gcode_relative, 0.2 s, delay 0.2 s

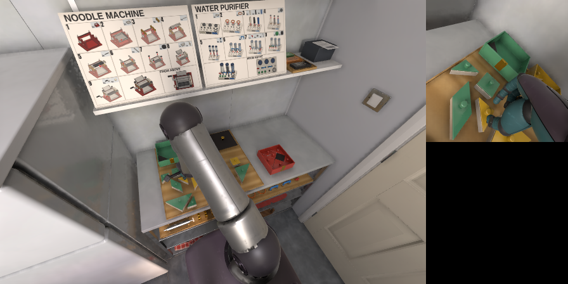R 532 116 890, 0 0 -100, 99 16 0, 12, tips 15 28 125, 16 66 126, 6 43 74, -9 40 66, -21 39 59. Base. Camera 17 128 1697, 63 -23 -74, -34 -94 0

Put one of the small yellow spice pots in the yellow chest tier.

G91 G1 X0.2 Y0.0 Z-9.8 A0.0 B0.0 C0.0 S6.3
M100 (thumb) 0.1 6.9 0.0
M100 (index) 0.2 -6.7 0.0
